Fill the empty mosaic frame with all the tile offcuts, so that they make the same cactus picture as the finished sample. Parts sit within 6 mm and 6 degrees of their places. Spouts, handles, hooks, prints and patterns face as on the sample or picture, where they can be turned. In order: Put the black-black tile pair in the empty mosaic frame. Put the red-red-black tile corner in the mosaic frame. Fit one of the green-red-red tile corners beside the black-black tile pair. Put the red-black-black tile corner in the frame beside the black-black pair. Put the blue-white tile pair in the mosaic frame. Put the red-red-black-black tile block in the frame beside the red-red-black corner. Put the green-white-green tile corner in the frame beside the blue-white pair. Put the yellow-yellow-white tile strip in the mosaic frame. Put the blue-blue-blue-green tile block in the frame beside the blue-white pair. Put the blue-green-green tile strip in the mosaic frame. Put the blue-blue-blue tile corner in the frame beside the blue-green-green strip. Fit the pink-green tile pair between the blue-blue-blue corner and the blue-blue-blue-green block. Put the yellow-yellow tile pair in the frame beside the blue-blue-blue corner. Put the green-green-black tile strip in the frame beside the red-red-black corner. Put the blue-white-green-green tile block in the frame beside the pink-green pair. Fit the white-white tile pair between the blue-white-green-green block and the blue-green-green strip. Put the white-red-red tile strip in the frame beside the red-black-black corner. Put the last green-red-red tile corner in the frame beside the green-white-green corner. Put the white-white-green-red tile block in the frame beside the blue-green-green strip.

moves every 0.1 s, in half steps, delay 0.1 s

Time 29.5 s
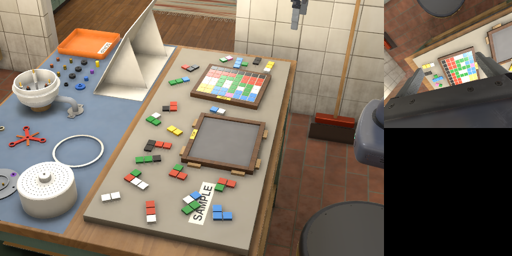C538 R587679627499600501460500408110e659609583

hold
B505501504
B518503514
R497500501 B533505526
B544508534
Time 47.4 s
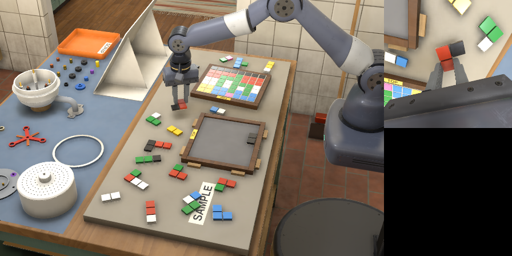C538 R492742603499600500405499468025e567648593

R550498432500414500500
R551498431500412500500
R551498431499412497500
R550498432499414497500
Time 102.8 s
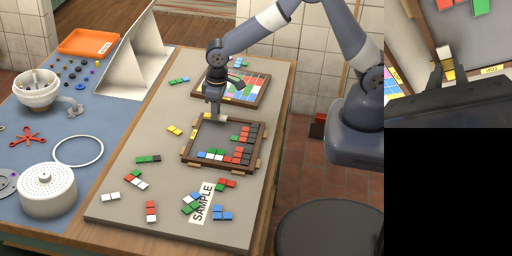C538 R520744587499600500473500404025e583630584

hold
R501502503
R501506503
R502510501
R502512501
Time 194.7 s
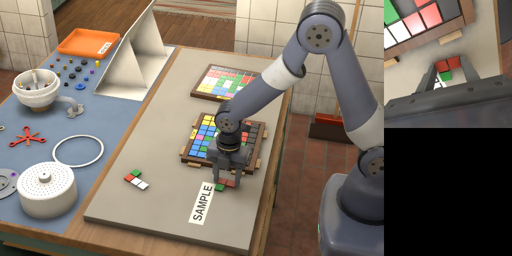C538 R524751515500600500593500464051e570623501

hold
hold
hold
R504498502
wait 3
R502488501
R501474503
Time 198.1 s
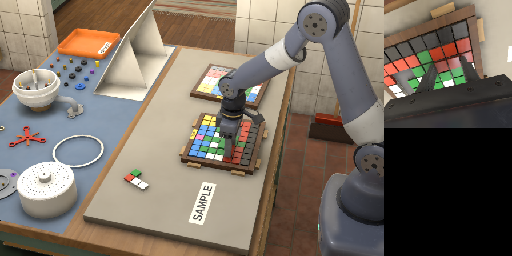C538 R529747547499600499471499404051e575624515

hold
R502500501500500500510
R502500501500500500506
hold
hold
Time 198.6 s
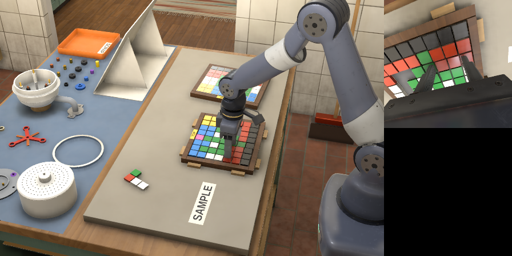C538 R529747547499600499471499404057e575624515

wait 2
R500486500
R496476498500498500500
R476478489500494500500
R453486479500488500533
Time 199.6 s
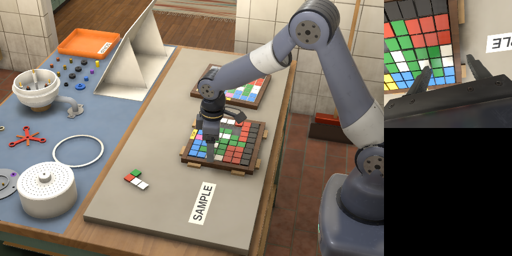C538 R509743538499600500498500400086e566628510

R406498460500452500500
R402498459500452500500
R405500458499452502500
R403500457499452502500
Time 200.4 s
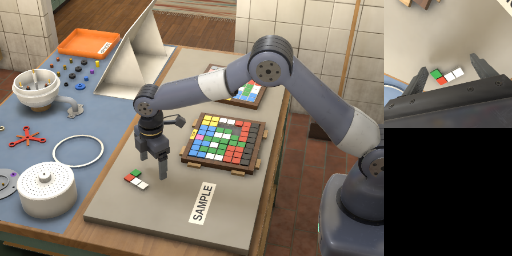C538 R470743521499600500562501421090e546646503

R450516480499472502500
R473518488499482502500
R489510495
hold
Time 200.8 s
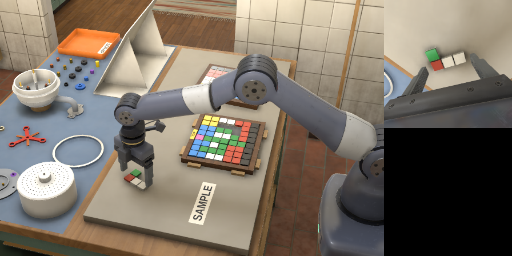C538 R460747517499600500576500435090e538657501

hold
hold
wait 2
R502506501500496500500
R502512501500494500500
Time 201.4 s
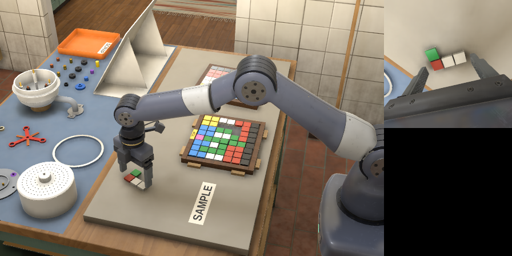C538 R460748517499600500576501435090e537658501

R502516501
R503514499500498500500
R503508499
R502502501
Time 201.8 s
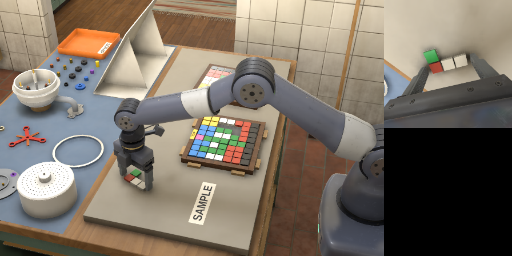C538 R460751517499600500578501437090e537659501

R502500501500500500484
hold
hold
hold
hold
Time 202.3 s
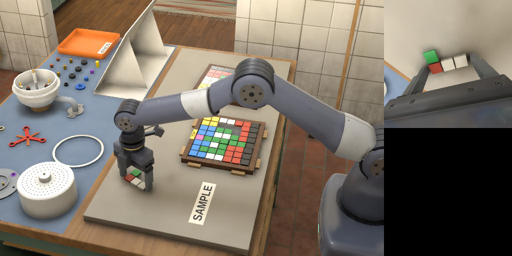C538 R460751517500600500578500437090e537659501

hold
hold
hold
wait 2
R502484501
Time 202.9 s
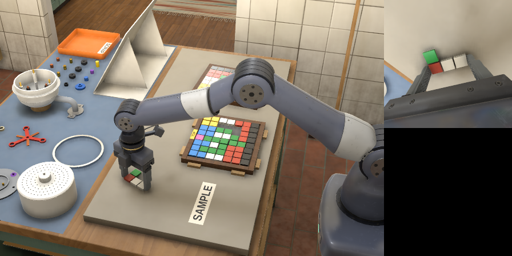C538 R460751517500600500578500437078e537659501

R504472502
R515462511499508502500
R529462524500520500500
R549468542500538500500
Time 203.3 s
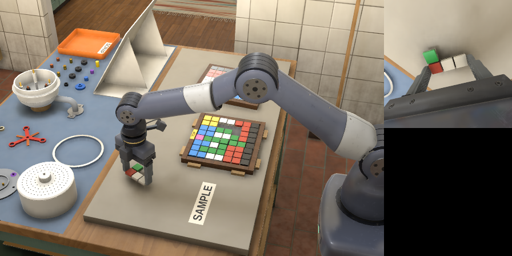C538 R462745518499600500575501434078e538656502

R567482556500558500500
R578490565500576500500
R582496567501586498500
R582498567501592498500
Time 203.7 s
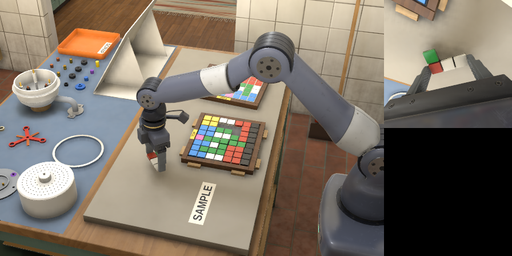C538 R478742532499600500529501404078e549643508

R581498569501594498500
R580498566501592498500
R582498567500594500500
R580498566500594500500
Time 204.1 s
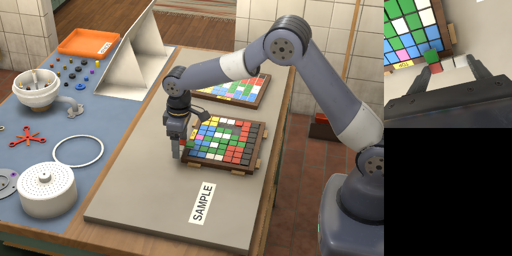C538 R495742547500600500459500409078e558636515

R578498565500592500500
R580498566501592498500
R580496566501592498500
R578500565500592500500
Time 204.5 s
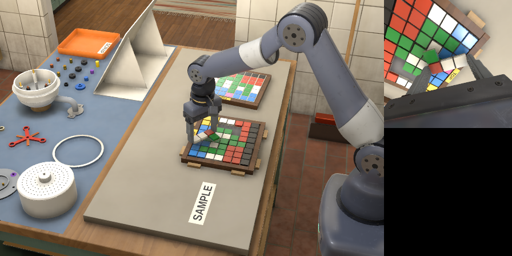C538 R513742562500600500410500457078e567632522

R577500563500590500500
R571502558500580500500
R559506548501564498500
R543510537503546499500
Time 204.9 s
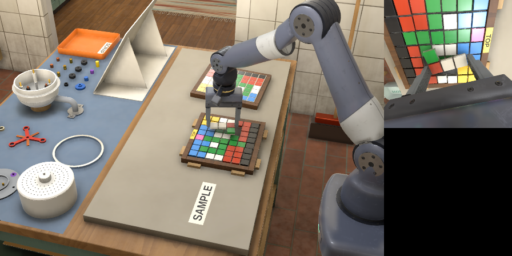C538 R528743574500600500401500515078e574631528

R527512523502528501500
R514506508500512500500
hold
hold
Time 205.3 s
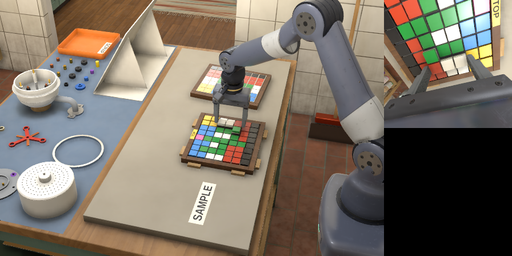C538 R531745577500600500404500528078e576631530

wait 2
R500502500
R500506500
R501508498
R501508498
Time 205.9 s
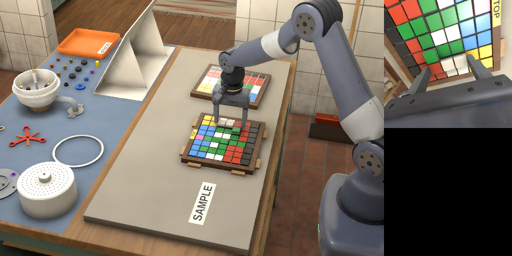C538 R531746577500600500404500528078e575632530

R503508499
R502506501
hold
hold
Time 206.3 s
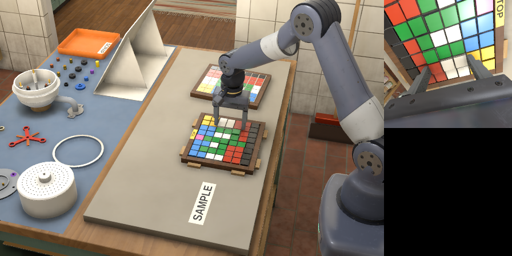C538 R531747578500600500404500528078e575633531

R501498498
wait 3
R503498499499498502510
R503498499499498502506
hold
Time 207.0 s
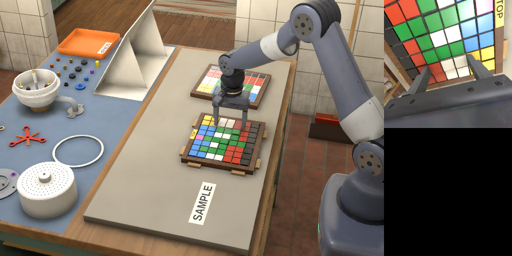C538 R531747577499600500404499527083e575633531

R500500500
hold
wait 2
R501486498
R501472498
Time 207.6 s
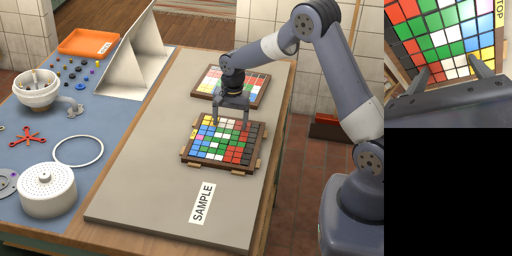C538 R531747577499600500404499527084e575633531

R502454501
R503442497500500500526
R515430485
R528424471
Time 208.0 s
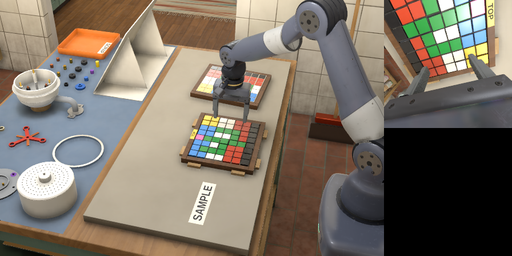C538 R531738577499600500404499527086e578629528

R544428456
R553436445
R558442438
R559448437
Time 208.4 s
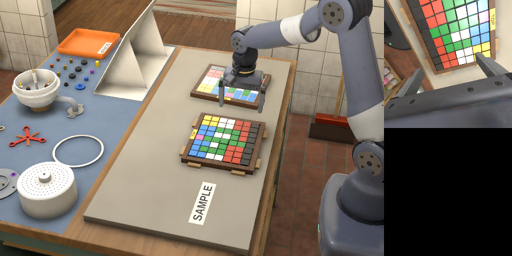C538 R540723568499600500404499527110e589619516

R555454441
R550460448
R540470459
R528478471
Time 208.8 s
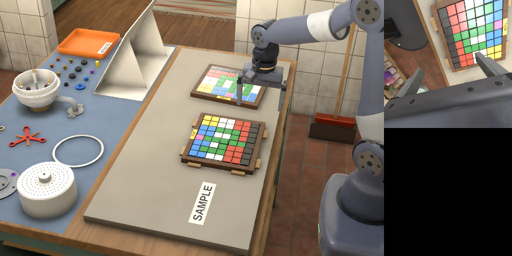C538 R553712554499600500404499527110e604611500

R513488486
R504496495
hold
hold
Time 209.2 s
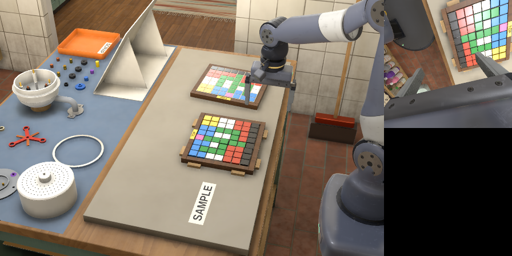C538 R555710552499600500404499527110e606610498

hold
hold
hold
hold
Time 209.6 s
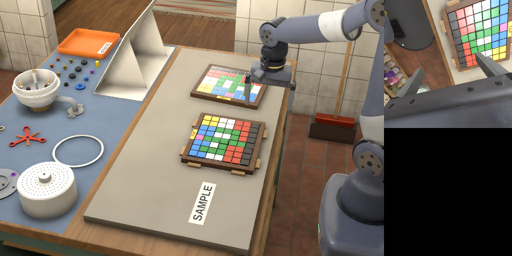C538 R555710552499600500404499527110e606610498

hold
hold
hold
hold
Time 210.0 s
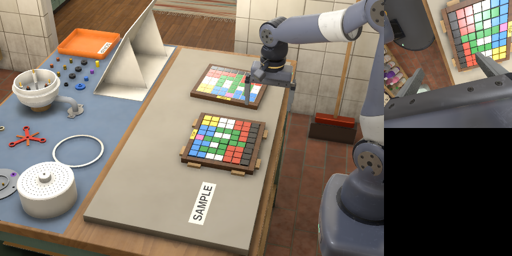C538 R555710552499600500404499527110e606610498

done
